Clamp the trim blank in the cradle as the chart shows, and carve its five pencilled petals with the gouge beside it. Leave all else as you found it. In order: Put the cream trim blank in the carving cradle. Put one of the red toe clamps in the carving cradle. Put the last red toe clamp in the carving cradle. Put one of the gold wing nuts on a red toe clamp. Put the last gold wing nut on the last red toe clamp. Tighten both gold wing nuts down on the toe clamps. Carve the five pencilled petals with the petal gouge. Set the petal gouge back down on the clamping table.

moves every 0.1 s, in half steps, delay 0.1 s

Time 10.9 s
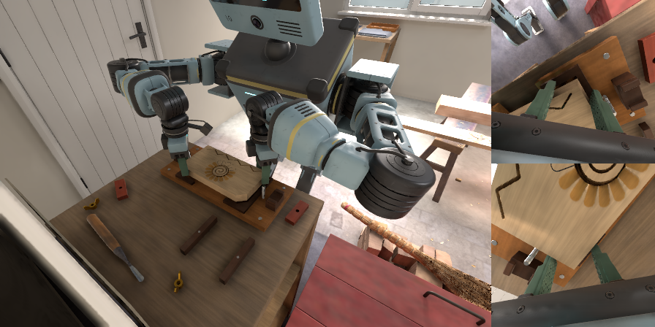C540 R452620388500600502519502402053e401569445 L511620377500600498521498402053e563574322

hold
hold
R516500492498502492500
R516500492497502490500 L486494507504504504500
R519500493499502489500 L487490509504502500500
R518504491502500486500 L486488507505502497500
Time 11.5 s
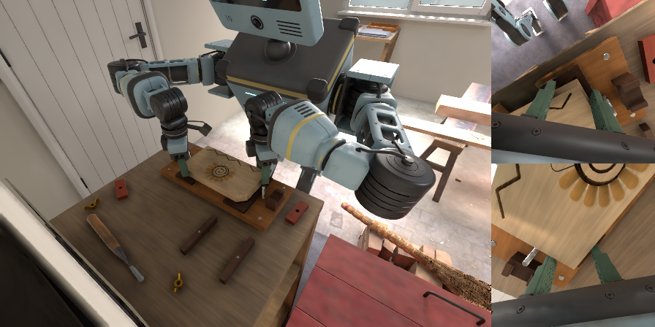C540 R452620388502600503520502402053e401570445 L511619377502600499521499402053e562573322

R520506490502500486500 L487488506505502497500
R518504491 L487496506
R517504494498502492500 L486502507
R515504495 L486504507
R513502496 L483502506
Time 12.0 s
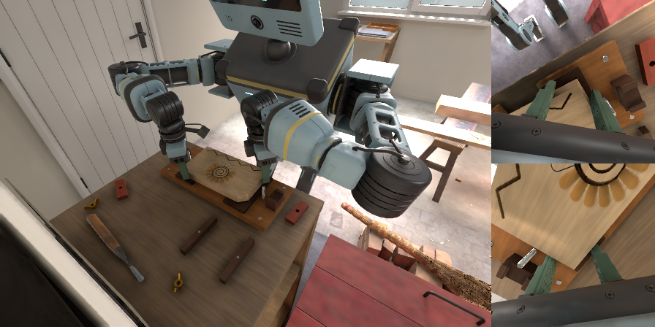C540 R452622387506600505522503402053e401572445 L511619378506600501522500403052e561573322

R513500496 L481500507
R513498498 L482500509504504507500
R514498497500504496500 L485504510504502509500
R516498497501504497500 L486506507505504511500
R515498495 L482504504
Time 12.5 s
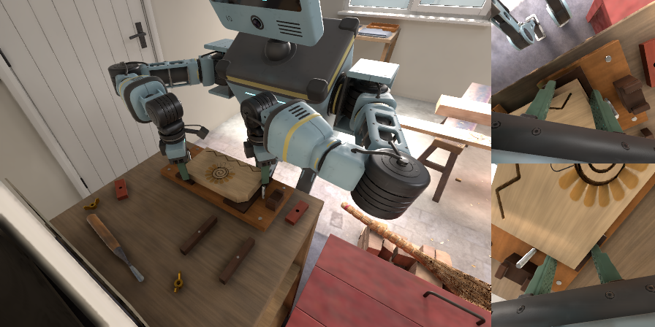C540 R452623387505600506521504402053e401572445 L511621378505600502523501403053e562575322

R514498493498502496500 L481500503
R513498491498502496500 L482500504502504508500
R513496494496504497500 L482502504500504509500
R514496493493504499500 L482504504498504510500
R514498493491502500500 L484506508495504512500
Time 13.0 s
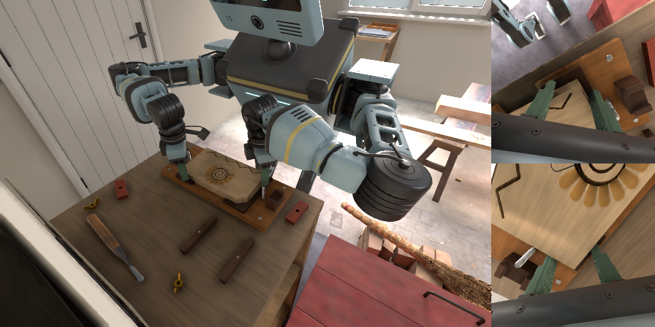C540 R452623387503600504521504402053e401571445 L510622377503600501523500403053e562575322

R515500495492502497500 L483506506
R515504495 L484506508500504509500
R515504495 L486504507
R515502495
L483500506
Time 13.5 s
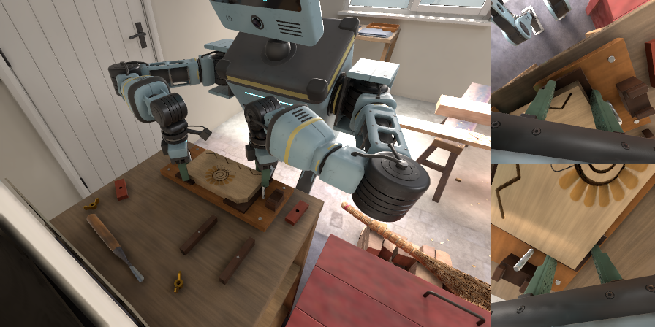C540 R452624387501600502521502402053e401572445 L511624378501600498523498403053e562576322

R515502495
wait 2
R513502494497502495496 L488500504502506508496
R509500496497502495510 L491498504502506508510
R504498498 L499494503503504505503
R496492500 L508488498
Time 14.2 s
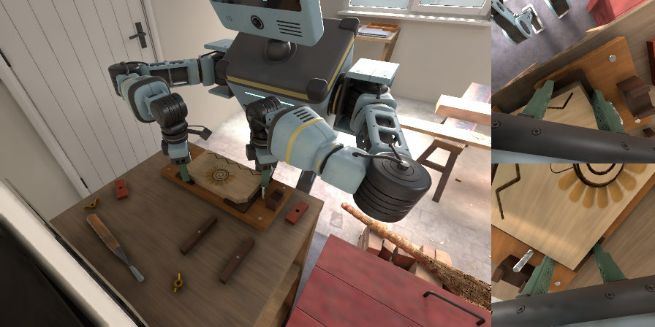C540 R452624387503600501521501402063e401572445 L510623378499600499522499402062e563576322

R489480501 L518474491501496502500
R489466501 L522460482500488500492
R492456502500502500500 L533452464499474498500
R496454502 L544454445499462498492
R500462500500500500495 L558476427500452500500
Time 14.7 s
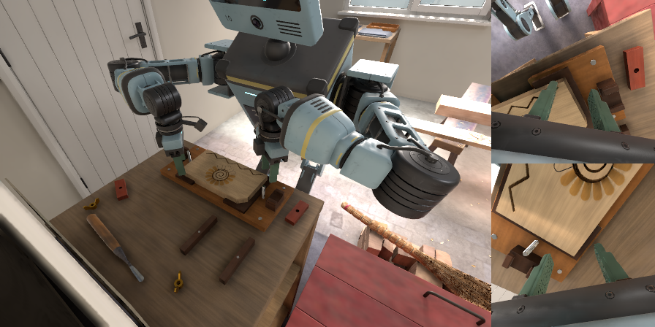C540 R450615387504600501520500402063e401568447 L518613370499600499539499408040e575570320

R501472497 L564500417502446499500
R502486499 L561522421501446497500e617512507
R500496500 L551534432501452497500
L535532454499466498500
L521524474499480498497
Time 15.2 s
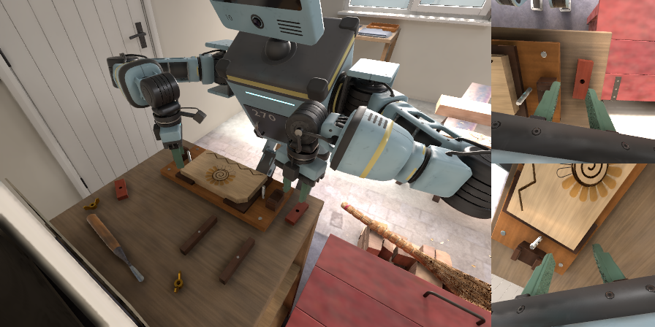C540 R450611387504600501520500402058e401566447 L533618352500600500574500433040e602574322

L508512489499490498500
L503504496
hold
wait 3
L500508500
L500518500
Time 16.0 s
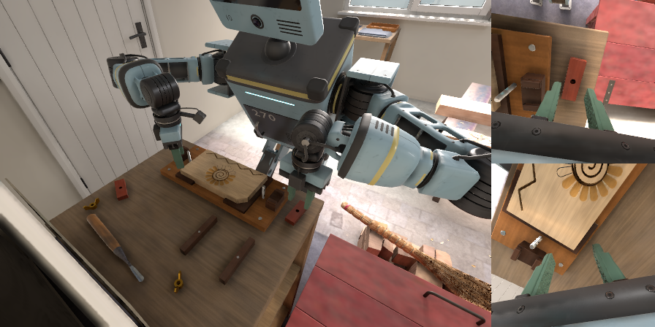C540 R450611387504600501520500402058e401566447 L534620351501600499577499436037e604575322

L500530500
L500540500
L500542500
L500534500
L502524499
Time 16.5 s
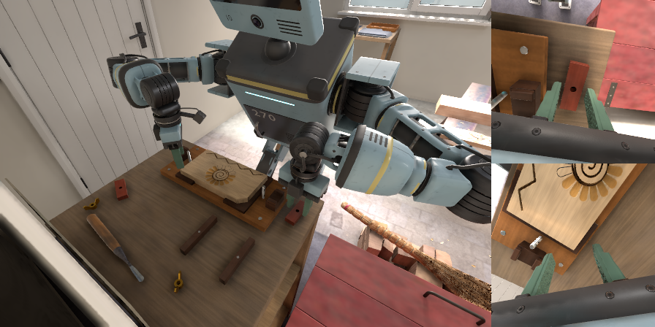C540 R450611387504600501520500402058e401566447 L534629351501600499577499436037e605580323

L500514500
hold
hold
L500500500501500502463
hold
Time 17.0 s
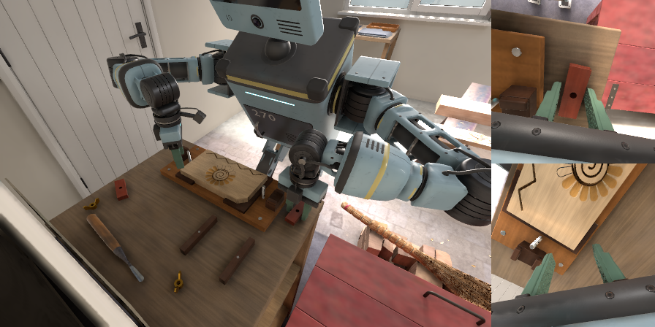C540 R450611387504600501520500402058e401566447 L534631350501600499577499436037e605581323

L502500499500500500500
hold
hold
hold
L500492500
L500484500
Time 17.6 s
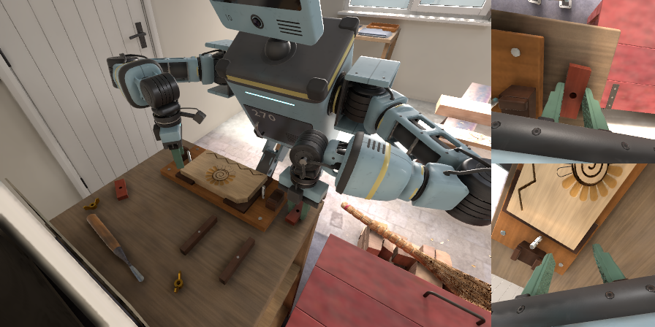C540 R450611387504600501520500402058e401566447 L534631350500600500577499436027e605580323

L498468501500502500500
L496454502500504500500e494472496
L493444504500516500500e487466495
L487442504500530500500
L478446509500546500500
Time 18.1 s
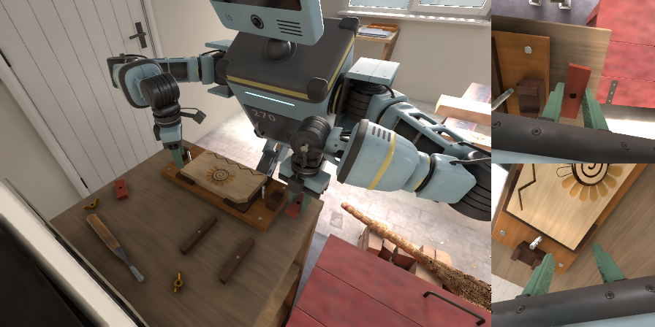C540 R450611387504600501520500402058e401566447 L533620351500600499571500430027e603574322

L471454514500558500500
L462462519502566499500
L459468520502570499500
L456478519500572500500e437490495
L456486519500572500500e443488497
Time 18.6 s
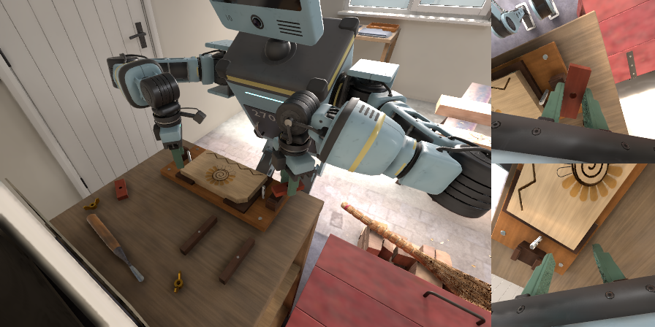C540 R450611387504600501520500402058e401566447 L524609355500600500522500402027e588570320

L457496521500570500500e444498499
L461504519500570500500
L466516517500566500500
L470518512501558502500
L480516510501542502500
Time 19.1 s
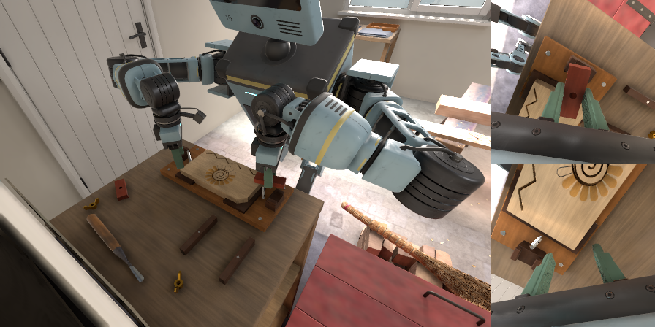C540 R450611387504600501520500402058e401566447 L513610360501600499459500409027e575572320

L489512505500528500500
L496508502500514500500
hold
L500500500
hold
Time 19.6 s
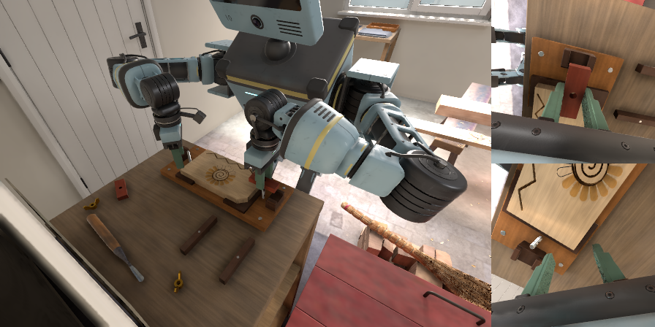C540 R450611387504600501520500402058e401566447 L511612361501600499444500417027e573574320

hold
L500502500
L500506500
L500510500501500502500
L500512500
L500512500
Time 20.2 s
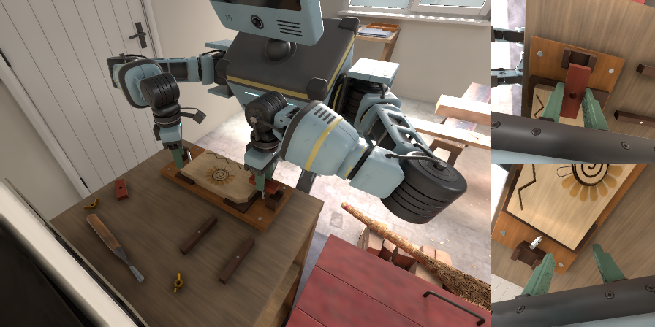C540 R450611387504600501520500402058e401566447 L511614361500600500444500417027e574575320

L500510500
L500510500
L500510500
L500512500
L502512499
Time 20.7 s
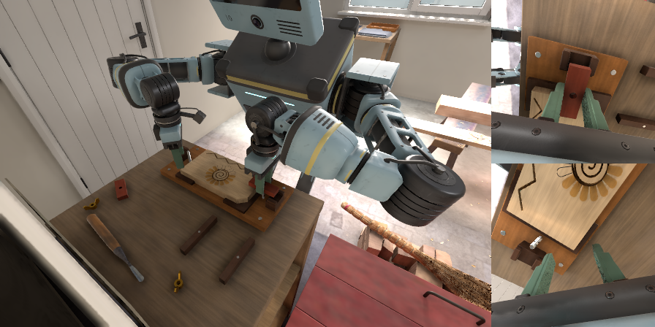C540 R450611387504600501520500402058e401566447 L511617361500600500444500417027e574577320

L503512501
L501510502
L498508501
L498508501500500500510
hold
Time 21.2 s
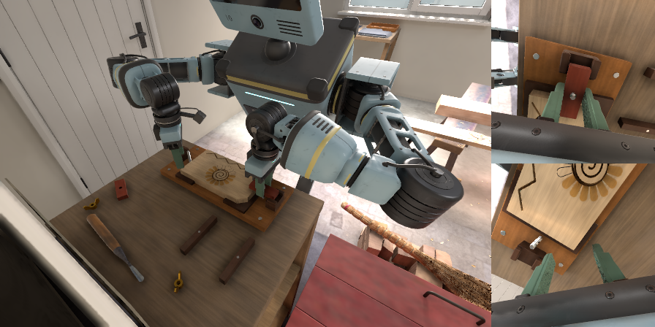C540 R450611387504600501520500402058e401566447 L511620361500600500444500417034e574578320

hold
hold
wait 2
R492502497500508500500 L500494500
R482504495500518500496 L500488500
R464508491501532502500 L500474500
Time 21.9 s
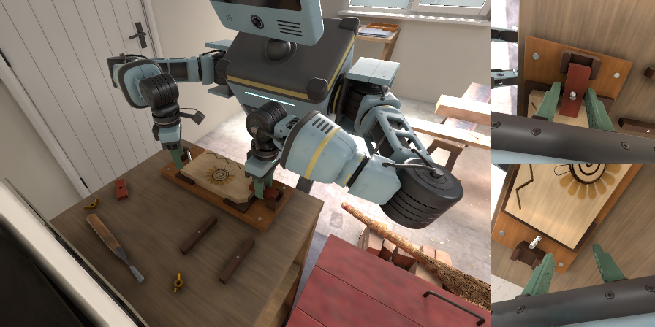C540 R448611387504600500514500401054e400567448 L511619361500600500444500417037e574578320

R446512486501546502495e496498520 L500464500e497474499
R428518484501558502500 L499458498e498464501
R412520481499564503496 L500456500e498460501
R404524478500566504500 L500464500e498468501
R403526479502566504500 L500478500e498484501
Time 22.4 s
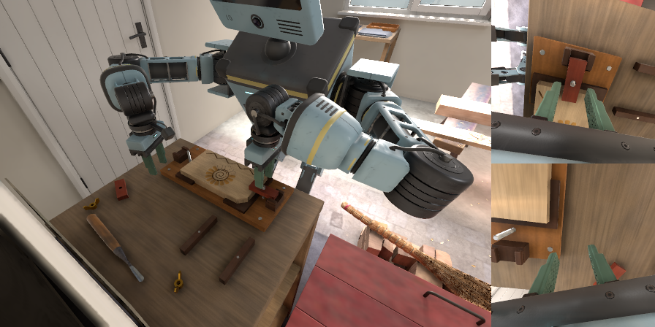C540 R429616382502600500462501407045e399568453 L511608361500600500444500417037e574570320

R404522478501568502500 L499488498e499488503
R410522480501566502500 L500498500e500498500
R422520483502560504500
R437516486502552504500
R456504488499538503500
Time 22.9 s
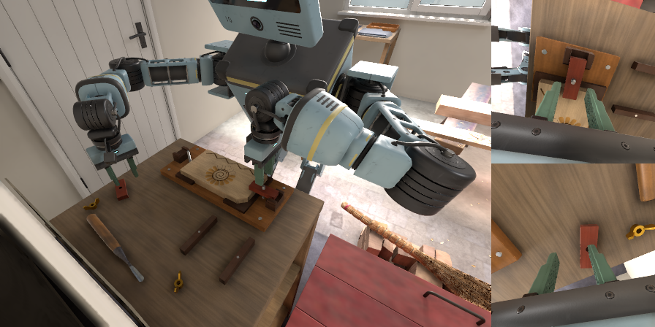C540 R407621376500600501418501443045e399570453 L511607361500600500444500417037e574568320

R475506494498524501500
R489504496498512501500 L500500500
hold
hold
hold
hold
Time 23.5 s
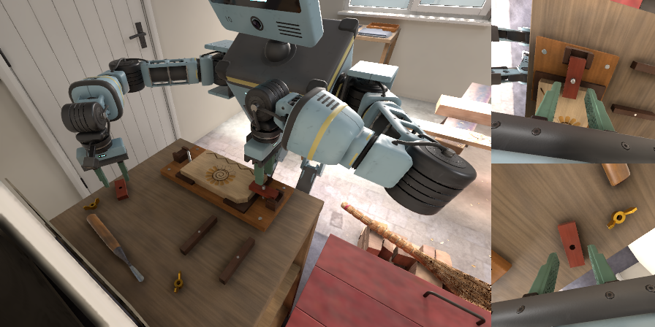C540 R403622376500600500412500453045e399571452 L511607361500600500444500417037e574568320

R500506500
R501514502
R503524501
R503532501
R501532502500498500500
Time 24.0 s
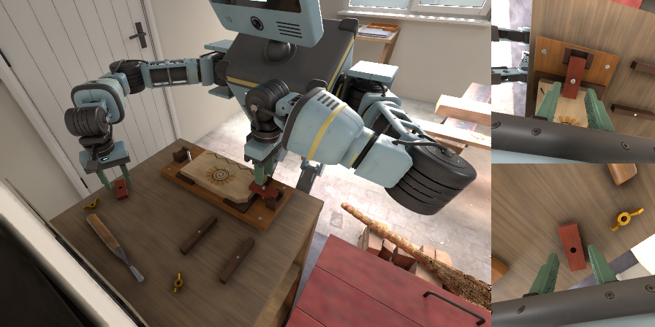C540 R404627376500600501412500453045e399573453 L511607361500600500444500417037e574568320

R501528502
R500518500
R500510500
R500504500
hold
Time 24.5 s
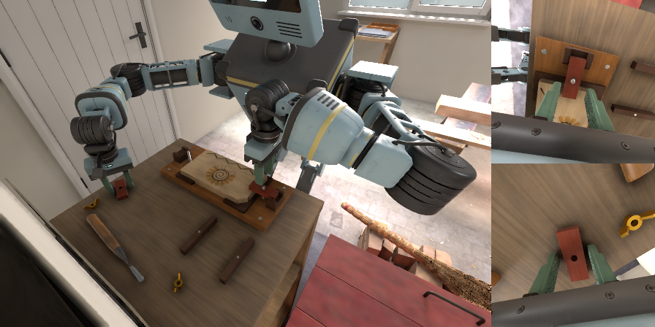C540 R404631376500600500412500452045e399575453 L511607361500600500444500417037e574568320

R500502500500500500460
R500502500500500500460
R498502501501500502460
hold
hold
hold
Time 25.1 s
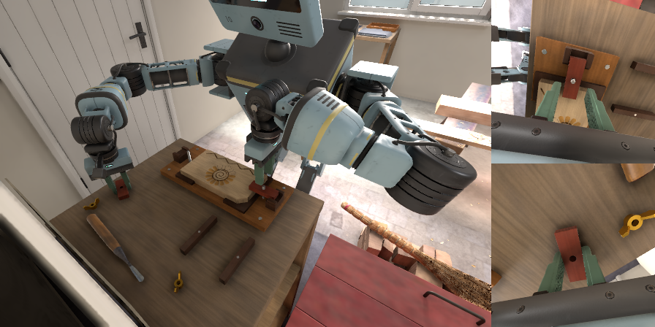C540 R404631376500600501412500452028e399575453 L511607361500600500444500417037e574568320

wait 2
R503496501
R509488505500498500500e500488500
R527472514500490500500e498480510
R545460524500486500500
R568454538499480498500
R585450545501476497500
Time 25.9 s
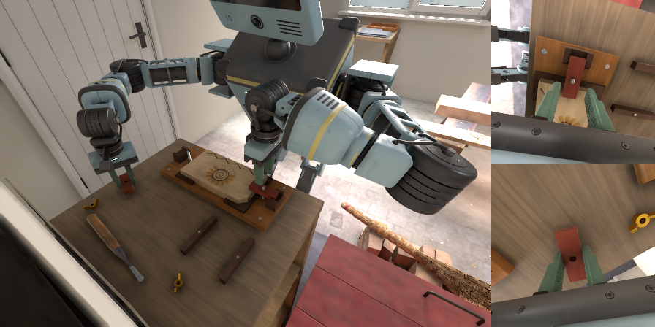C540 R411625380499600501416500446028e398571457 L511607361500600500444500417037e574568320

R594452550502476499500
R597458552502476499500
R601464555501476497500e500478509
R601472555501476497500e501480502
R592480551501476497500e502484495
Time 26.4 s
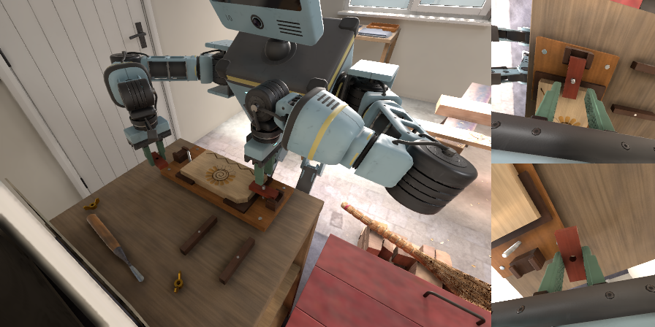C540 R436614394499600500431500428028e397566460 L511607361500600500444500417037e574568320

R579490543502478499500
R555496531502484499500
R534500519499488498500
R515500508499494498500
R505500502
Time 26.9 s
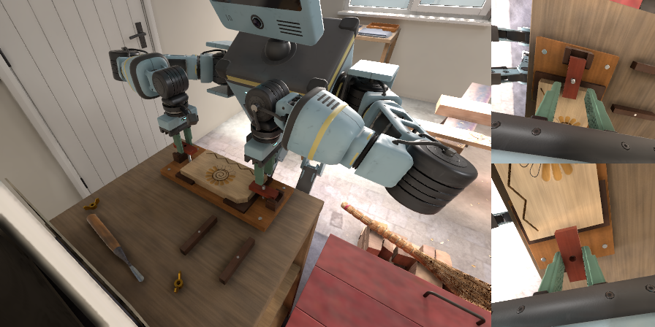C540 R451612403500600500443500418028e398564458 L511607361500600500444500417037e574568320

hold
hold
hold
R500504500
R500508500
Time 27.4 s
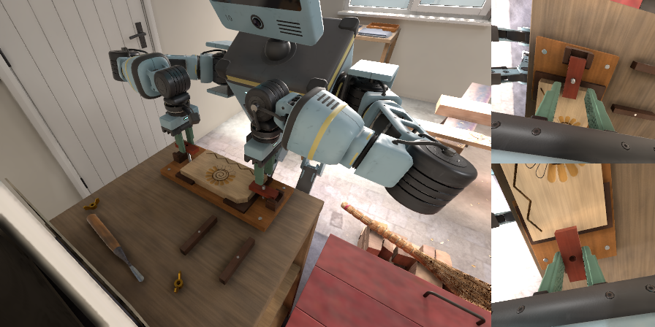C540 R452612403500600501443500418028e398565458 L511607361500600500444500417037e574568320

R501510502
R501510502
R500510500499500498500
R500512500
R500512500
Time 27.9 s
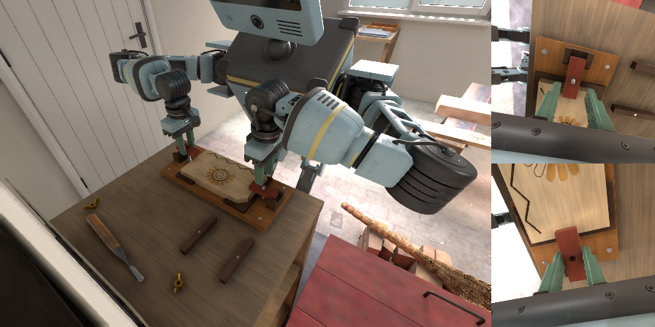C540 R452614403501600500443500418028e398566458 L511607361500600500444500417037e574568320

R500500500
hold
hold
hold
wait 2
R500500500500500500516
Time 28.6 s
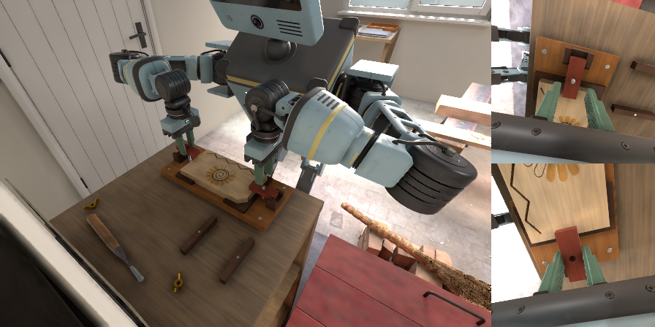C540 R452614403501600500443501418028e398566458 L511607361500600500444500417037e574568320

R498498501
R499496503
R499498503500502500500
R499502503
R499508503
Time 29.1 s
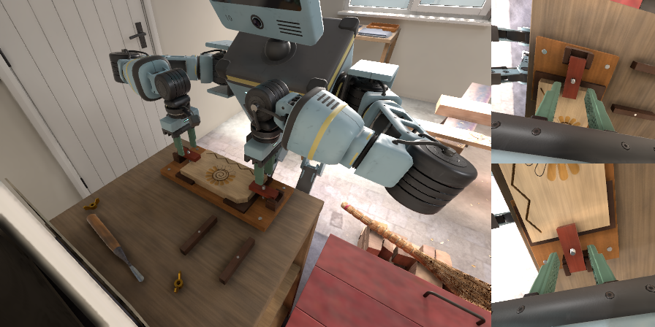C540 R452614403501600500442501418044e398566459 L511607361500600500444500417037e574568320

R498510501
R500512500
R500512500
R500512500
R500512500
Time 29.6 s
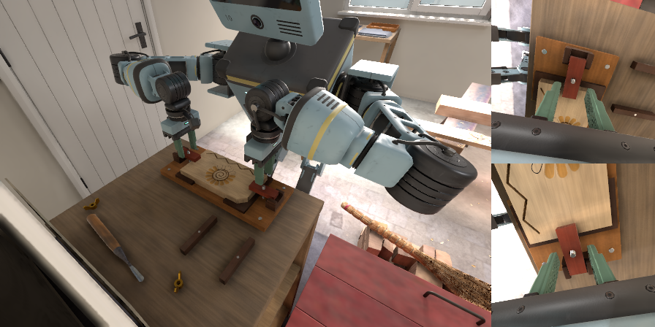C540 R451617404501600500442501418044e397568459 L511607361500600500444500417037e574568320

R500512500
R501510502
R501510502
R500508500
hold
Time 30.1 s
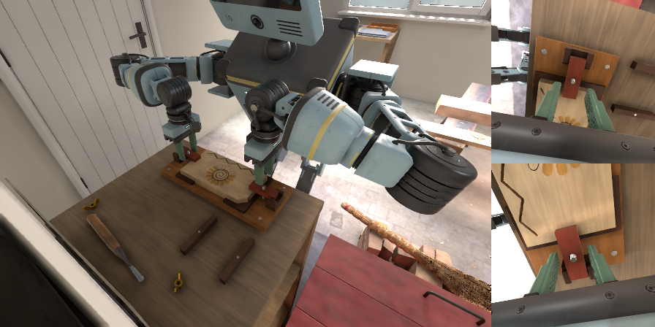C540 R452620404501600500442501418044e397569459 L511607361500600500444500417037e574568320

R500502500
hold
R500500500
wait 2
R500494500 L491502491499506498500
R500488500 L480504478498514496500
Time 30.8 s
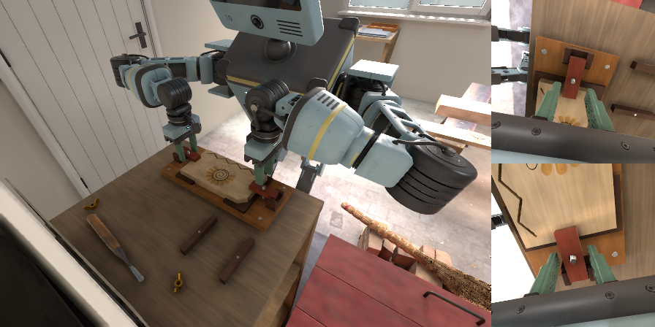C540 R452620404501600500442501418044e397569459 L510607361500600500442500418037e573568320

R499474498 L464510458496526496500e484482503
R499464498 L448514441493536495500e478478504
R500458500 L437516426493540495500e463494507
R500458500 L429522419492542493500e451508509
R499464498 L424524415490540494500e450506511
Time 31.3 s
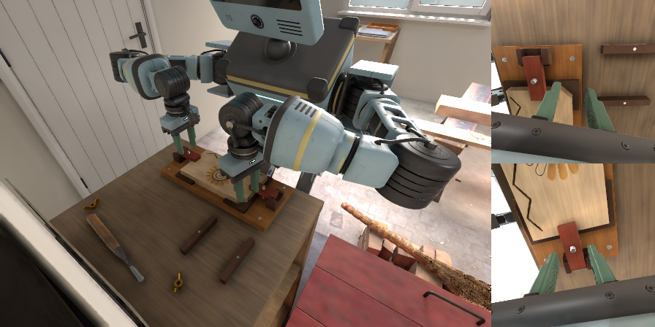C540 R451611404501600500442501418044e398565459 L496611344505600494420500440037e565567322

R499476498 L424522413489540496500
R500488500 L422522414490540498500
R501500502 L422528414489538496500
L422524414487540497500
L423522415488542499500
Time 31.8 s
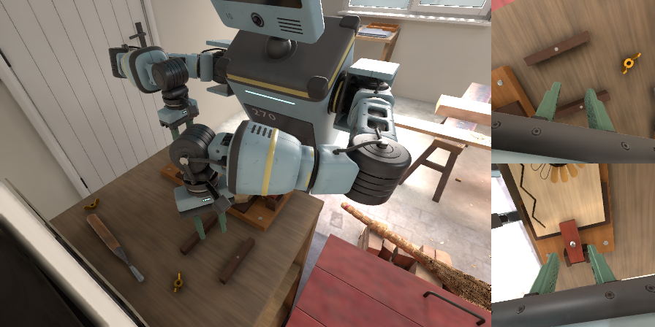C540 R451607404501600500442501418044e398562459 L476617321505598483404501472037e550569327

L432516424489540501500
L442514437489536501500e452498524
L458510456491528500500
L473504473494518501500
L488500488
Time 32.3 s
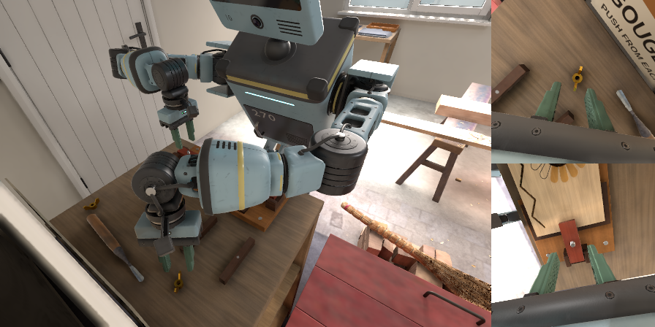C540 R451607404501600500442501418044e398563459 L463619306501597475400501501037e539569332

L498502496498502501500
hold
hold
L499508498
L500516496
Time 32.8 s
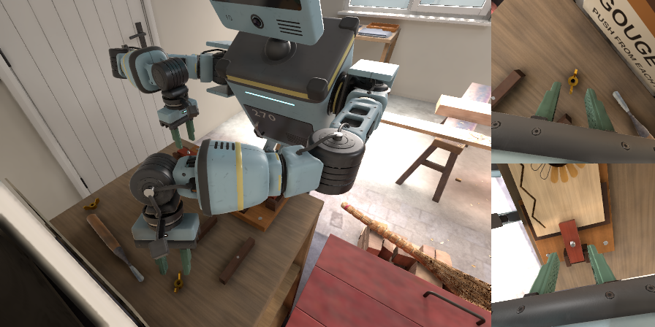C540 R451607404501600500442501418044e398563459 L463620306500597474400500501037e539569332

L502528495
L503536492500502500500
L503538492
L501532493
L501522493
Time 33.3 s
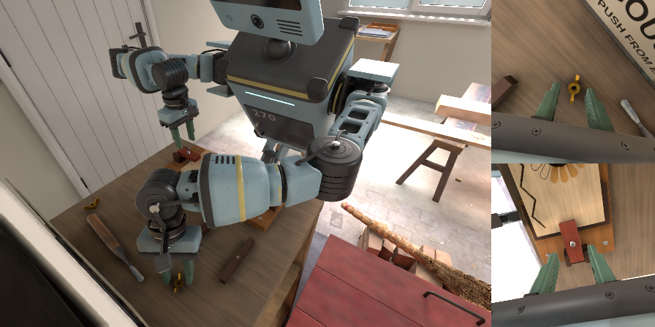C540 R451607404501600500442501418044e398563459 L463629304500597474400500502037e539574332

L500514496
hold
hold
L500502500500500500463
hold
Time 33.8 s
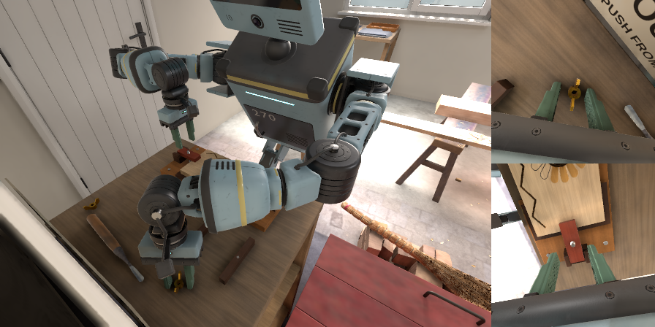C540 R451607404501600500442501418044e398563459 L463630303500597474400500502030e539575332

hold
hold
hold
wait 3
L504496504
L510488511500498500500
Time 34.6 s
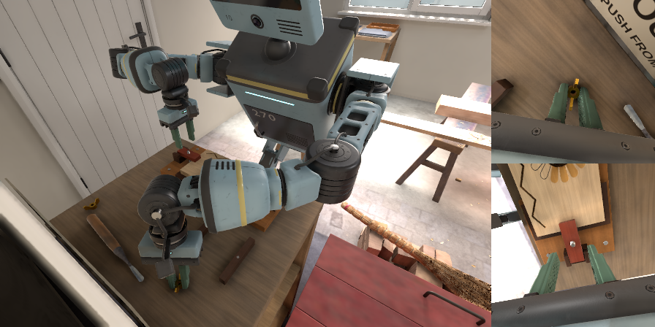C540 R451607404501600500442501418044e398563459 L463630303500597474400500502017e539575332

L525472528500496500500
L540462549500494500500
L559456569502492499500e556468473
L570456584502490499500
L578458591502490499500
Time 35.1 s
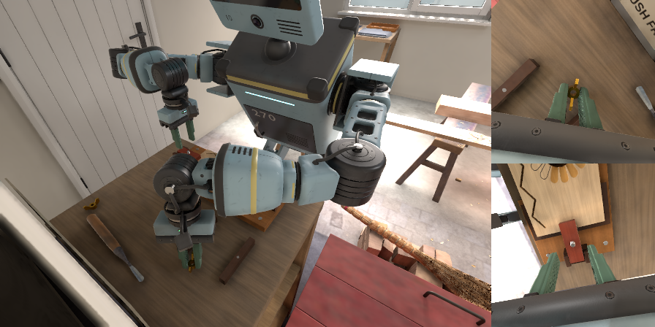C540 R451607404501600500442501418044e398563459 L473622315501597474400500497017e551569326

L580464594502490499500
L580468594502492499500e543480488
L581472596501492497500e534478492
Re502500499 L581474596501490497500e530462497
L580480594502490499500e523456502
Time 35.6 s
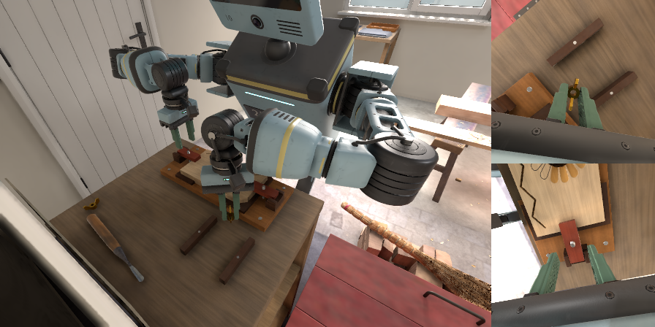C540 R451607404501600500442501418044e398563459 L494613341502597474401499489017e563563323

L575488588502490499500e518470500
L565496577502490499500e505486502
L544498554e497492504
L528502533501496497500e498492501
L512500516e496494502
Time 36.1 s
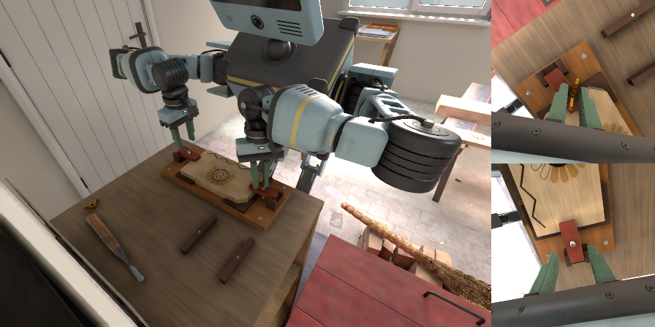C540 R451607404501600500442501418044e398563459 L510611360504597475402499482017e565558323

Le496498502
L500500500
hold
hold
L500502500
L500506500
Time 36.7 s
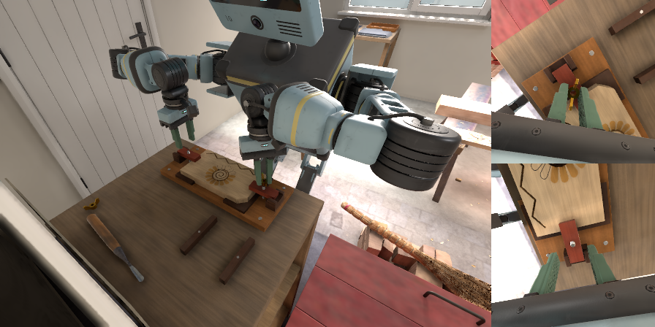C540 R451607404501600500442501418044e398563459 L511611361505597475402500481017e565558323

L500508500502500499500
L500510500
L500510500
L500508500
L500508500
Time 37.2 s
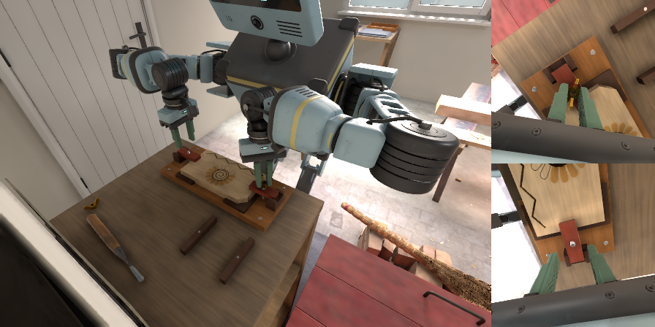C540 R451607404501600500442501418044e398563459 L511614361505597476402501481017e565559323

L500506500
L500504500
L500500500
hold
hold
R493502495500492500500
